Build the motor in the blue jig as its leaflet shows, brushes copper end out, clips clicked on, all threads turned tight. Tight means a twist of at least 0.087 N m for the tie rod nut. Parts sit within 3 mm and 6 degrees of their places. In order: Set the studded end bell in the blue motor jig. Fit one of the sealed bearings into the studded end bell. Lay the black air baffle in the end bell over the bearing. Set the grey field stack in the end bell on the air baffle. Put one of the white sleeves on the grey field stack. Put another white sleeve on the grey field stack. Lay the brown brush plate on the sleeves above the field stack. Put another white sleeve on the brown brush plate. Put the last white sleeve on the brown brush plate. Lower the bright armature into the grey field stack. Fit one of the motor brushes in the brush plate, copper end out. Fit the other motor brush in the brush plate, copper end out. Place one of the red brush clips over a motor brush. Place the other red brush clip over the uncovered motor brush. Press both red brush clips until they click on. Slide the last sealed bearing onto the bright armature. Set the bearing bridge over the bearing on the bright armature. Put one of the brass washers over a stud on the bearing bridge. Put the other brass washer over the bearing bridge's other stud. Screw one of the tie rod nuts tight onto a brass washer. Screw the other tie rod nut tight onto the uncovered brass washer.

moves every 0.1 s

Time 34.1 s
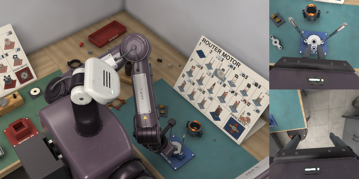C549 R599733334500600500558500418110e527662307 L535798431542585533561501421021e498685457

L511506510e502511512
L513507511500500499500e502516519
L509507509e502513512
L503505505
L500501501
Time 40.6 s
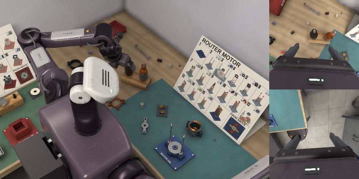C549 R598732335500600500558500418110e527662307 L484776529522588542589499454107e396718502

L491503507
L492501505500499500500
L491501505501498500500e497502498
L492501505e497500498
L492501504500499500500e497500498
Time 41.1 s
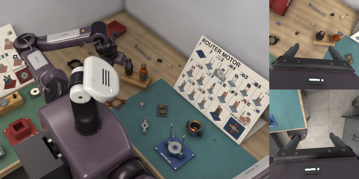C549 R599733334500600500558500418110e527661307 L479778533521588543590500456107e392722500

L492502504e497500498
L492502504500499500500
L492502504
L493501505500499500500
L493501505500499500500
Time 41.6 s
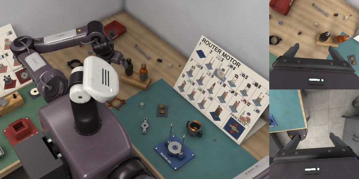C549 R598733334500600500558500418110e528661307 L476779535520588543591500458107e389723498

L492502504500499500500
L485505509500498500500
L470511519499496500500e485505486
L458516526499494500500e479501480
L453519527500494500500
